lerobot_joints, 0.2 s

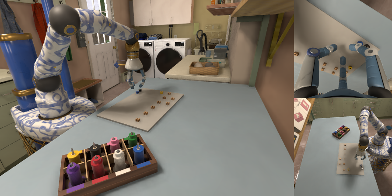R joints 5 44 83 107 -47 74 -3, 313 331 81, 0 -1 -100, -10 99 -1, 36, tips 0 -26 147, 23 13 147, -23 13 147. Torso joints 484. Base. Camera 876 -316 365, -55 74 -39, 81 58 -5
{"j1.pos": 4.9, "j2.pos": 44.2, "j3.pos": 83.2, "j4.pos": 107.3, "j5.pos": -46.6, "j6.pos": 73.6, "j7.pos": -3.1, "grip.pos": 26, "thumb_x.pos": 0.0, "thumb_y.pos": -25.7, "thumb_z.pos": 146.5, "index_x.pos": 22.8, "index_y.pos": 13.1, "index_z.pos": 146.7, "middle_x.pos": -23.2, "middle_y.pos": 13.1, "middle_z.pos": 146.6, "t1.pos": 484.3, "forward.pos": 0.0, "left.pos": 0.0, "turn_left.pos": 0.0}

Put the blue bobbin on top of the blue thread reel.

{"j1.pos": -4.1, "j2.pos": 47.4, "j3.pos": 80.0, "j4.pos": 104.8, "j5.pos": -49.4, "j6.pos": 73.0, "j7.pos": -3.6, "grip.pos": 26, "thumb_x.pos": 0.0, "thumb_y.pos": -25.8, "thumb_z.pos": 146.2, "index_x.pos": 23.0, "index_y.pos": 13.7, "index_z.pos": 146.6, "middle_x.pos": -23.5, "middle_y.pos": 13.0, "middle_z.pos": 146.8, "t1.pos": 483.8, "forward.pos": -0.1, "left.pos": -0.1, "turn_left.pos": 0.0}
